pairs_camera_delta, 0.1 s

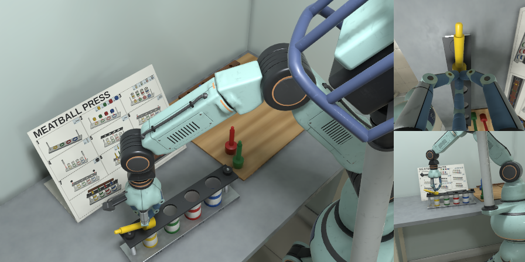R -128 217 1159, 0 69 72, -6 -72 69, 0, tips 0 -9 145, 7 4 144, -7 3 144. Base. Camera 1128, 0 -69 -73

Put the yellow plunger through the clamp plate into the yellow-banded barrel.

position x=+0 y=-2 z=-2 grip=+8 thumb thumb_x=+0 thumb_y=-3 thumb_z=+1 index index_x=+4 index_y=+2 index_z=+2 middle middle_x=-4 middle_y=+3 middle_z=+3 | base forward=+0 left=+0 turn_left=+0.0
